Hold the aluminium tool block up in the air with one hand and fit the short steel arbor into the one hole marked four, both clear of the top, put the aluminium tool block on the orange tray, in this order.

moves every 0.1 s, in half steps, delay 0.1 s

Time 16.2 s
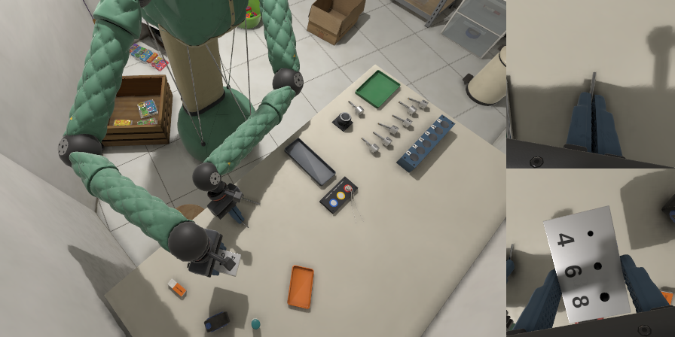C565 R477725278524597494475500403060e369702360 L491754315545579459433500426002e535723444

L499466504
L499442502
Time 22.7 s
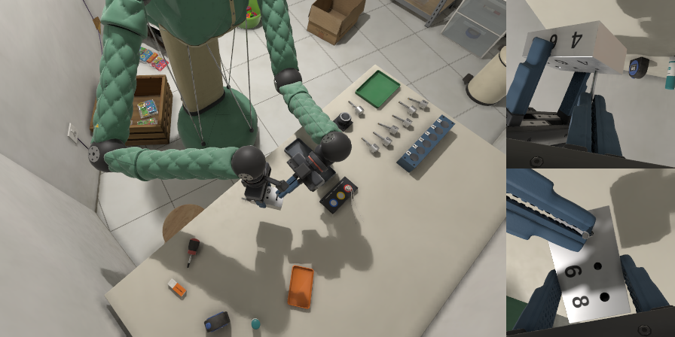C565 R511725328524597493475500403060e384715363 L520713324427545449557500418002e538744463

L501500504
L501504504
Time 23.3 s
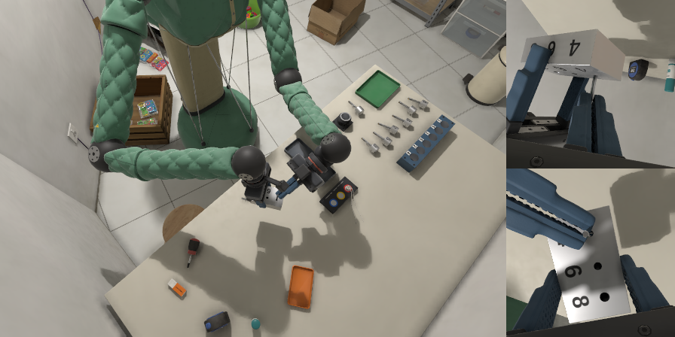C565 R511725328524597493475500403060e384715363 L520715324427545449557500418002e538745464

L501506504
L501508504
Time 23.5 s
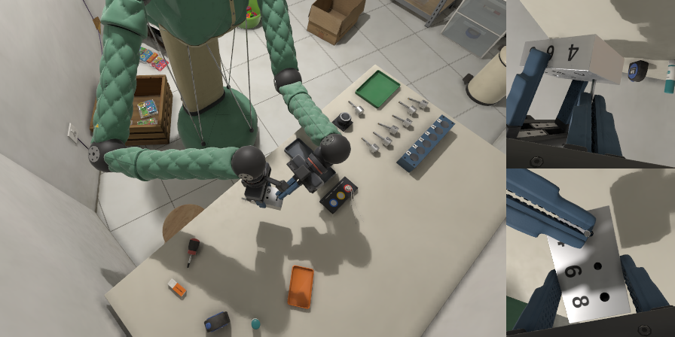C565 R511725328524597493475500403060e384715363 L520716324427545449557500418002e538745464

L499508502
L499506502
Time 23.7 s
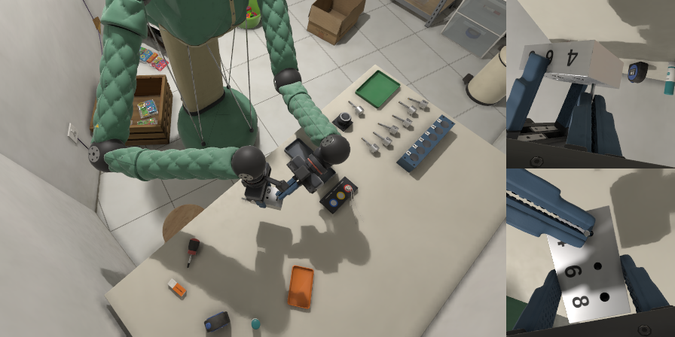C565 R511725328524597494475500403060e384715363 L520717324427545449557500418002e538745465

L499508502
hold
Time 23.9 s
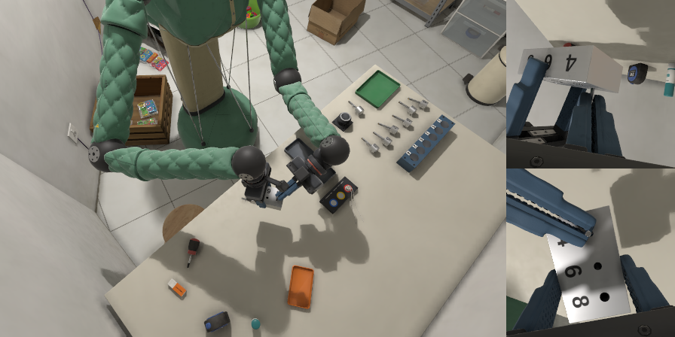C565 R511725328524597493475500403060e384715363 L520718324427545449557500418002e537746465

R499494504 L499496504
hold
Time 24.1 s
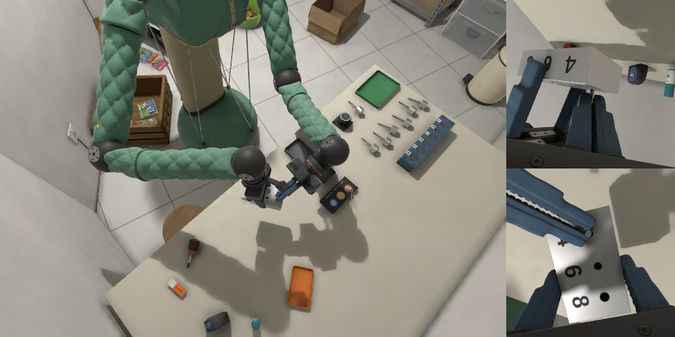C565 R511726328524597494475500403060e384715363 L520719324427545449557500418002e537746465

hold
L501496502
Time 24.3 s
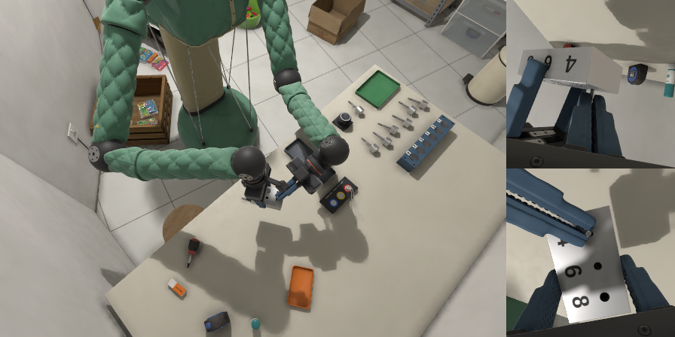C565 R511726328524597493475500403060e384715363 L520718324427545449557500418002e537746465

hold
hold
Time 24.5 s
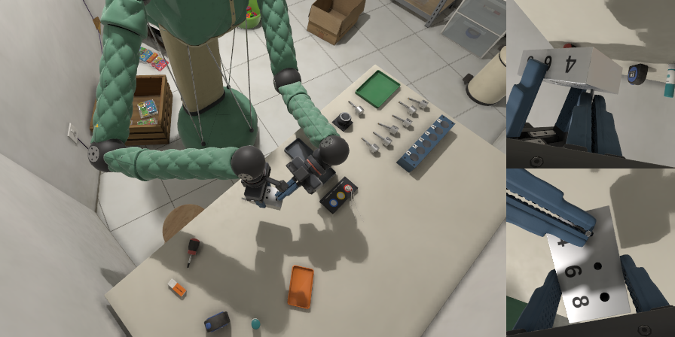C565 R511726328524597493475500403060e384715363 L520718324427545449557500418002e537746465

L501496502500500500522
hold
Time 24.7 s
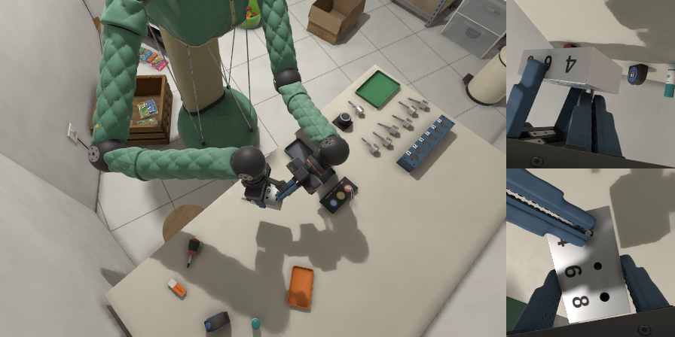C565 R511726328524597493475500403060e384715363 L520718324427545449557500418002e537746465

hold
hold
